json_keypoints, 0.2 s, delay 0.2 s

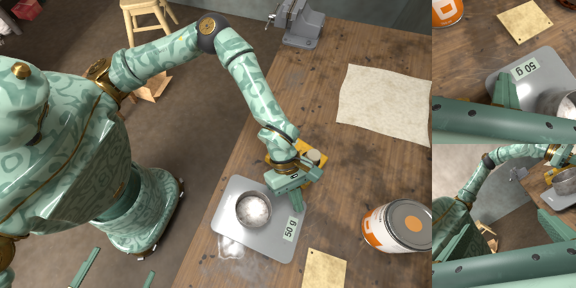R 419 -141 153, -5 100 -7, 93 2 -37, 110. L 720 142 41, 50 -44 -75, -66 -75 0, 0. Camera 631 -41 674, -25 38 -89, 91 41 -9
{"right": {"points": [425.3, -260.6, 161.5, 358.6, -142.6, 177.2, 479.4, -139.5, 129.3]}, "left": {"points": [660.1, 194.8, 130.4, 713.5, 134.4, 40.9, 726.6, 149.5, 40.8]}}

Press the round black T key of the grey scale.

{"right": {"points": [425.3, -260.5, 161.2, 358.6, -142.5, 176.9, 479.4, -139.4, 129.0]}, "left": {"points": [659.8, 195.3, 120.1, 713.4, 135.0, 30.7, 726.6, 150.0, 30.7]}}
